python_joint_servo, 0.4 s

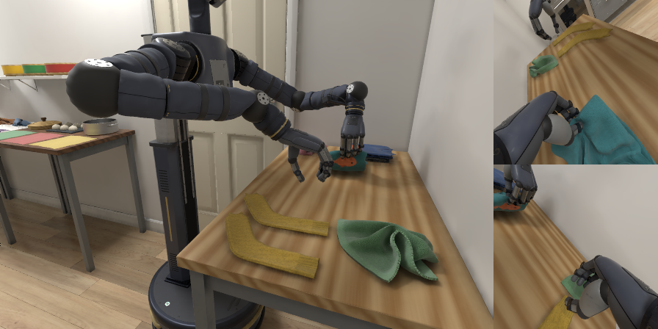R joints 58 75 -76 129 38 -46 51, 479 -245 923, 16 6 -98, 93 33 17, 30, tips 15 24 124, 21 69 125, 4 69 125, -13 70 122, -28 71 109. L joints 55 28 -53 83 77 -85 -48, 547 109 886, -1 17 -99, 0 99 17, 0, tips 17 -44 122, 22 -61 126, 4 -56 125, -13 -51 121, -28 -53 109. Torso joints 698. Base. Camera 569 -894 1172, -35 88 -32, 93 37 -2
right.servo_j([1.007, 1.317, -1.326, 2.251, 0.657, -0.799, 0.891])
right.gripper.move(0.030)
right.move_thumb(0.015, 0.024, 0.124)
right.move_index(0.021, 0.069, 0.125)
right.move_middle(0.004, 0.069, 0.125)
right.move_ring(-0.013, 0.070, 0.122)
right.move_little(-0.028, 0.071, 0.109)
left.servo_j([0.964, 0.490, -0.919, 1.449, 1.352, -1.480, -0.829])
left.gripper.move(0.000)
left.move_thumb(0.017, -0.044, 0.122)
left.move_index(0.022, -0.061, 0.126)
left.move_middle(0.004, -0.056, 0.125)
left.move_ring(-0.013, -0.051, 0.121)
left.move_little(-0.028, -0.053, 0.109)
torso.move(0.698)
base.move(0.000, 0.000, 0.000)

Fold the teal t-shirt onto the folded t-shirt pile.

right.move_thumb(0.015, 0.025, 0.124)
right.move_ring(-0.013, 0.069, 0.122)
right.move_little(-0.028, 0.072, 0.109)
left.servo_j([0.991, 0.528, -0.877, 1.481, 1.406, -1.526, -0.824])
left.move_thumb(0.019, -0.068, 0.109)
left.move_index(0.020, -0.039, 0.117)
left.move_middle(0.004, -0.047, 0.121)
left.move_ring(-0.013, -0.050, 0.121)
